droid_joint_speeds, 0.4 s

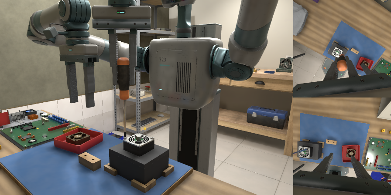R joints 109 31 -89 110 -72 94 -95, 531 -111 184, 0 0 -100, -10 -99 0, 74. L joints 139 18 -123 98 136 -75 93, 544 69 265, 0 0 -100, 54 -84 0, 29. Torso joints 573. Base. Camera 941 401 340, -81 -54 -23, -56 83 0

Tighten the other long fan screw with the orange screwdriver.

[0.00, 0.00, 0.00, -0.01, 0.00, 0.00, 0.00, 0.42, -0.11, 0.07, 0.16, 0.00, -0.12, -0.10, -0.85, 1.00, -0.002, 0.000, 0.000, 0.000]
